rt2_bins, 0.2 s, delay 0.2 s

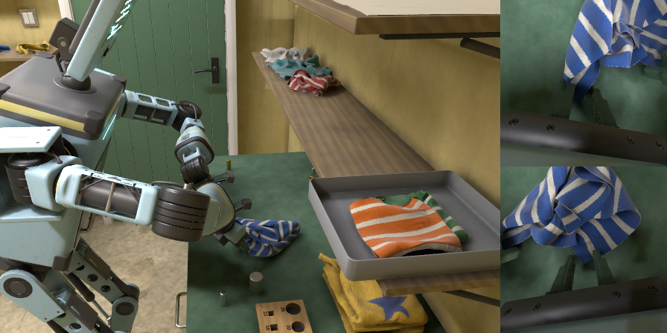R 491 -77 820, 39 26 -88, 59 -81 2, 31. L 457 58 820, 45 -11 -88, -31 -95 -4, 30. Base. Camera 413 -1032 1600, 10 88 -47, 99 -11 0

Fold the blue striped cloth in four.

0 128 128 126 128 128 128 183 128 129 125 128 128 128 186 128 128 128
